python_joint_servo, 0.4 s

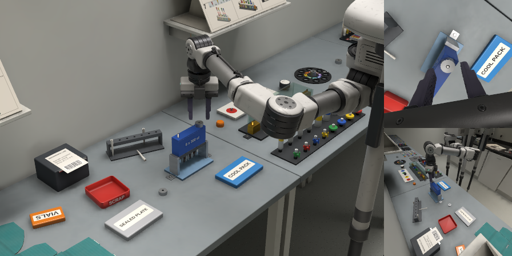R joints -88 93 79 106 -96 -100 28, 632 280 168, 0 0 -100, -72 -69 0, 40. Torso joints 668. Base. Camera -413 1424 1038, 59 -63 -51, -73 -68 0
arm.servo_j([-1.544, 1.630, 1.375, 1.847, -1.683, -1.740, 0.490])
arm.gripper.move(0.040)
torso.move(0.668)
base.move(0.000, 0.000, 0.000)

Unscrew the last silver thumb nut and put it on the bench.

arm.servo_j([-1.543, 1.620, 1.379, 1.848, -1.674, -1.740, 1.129])
torso.move(0.670)
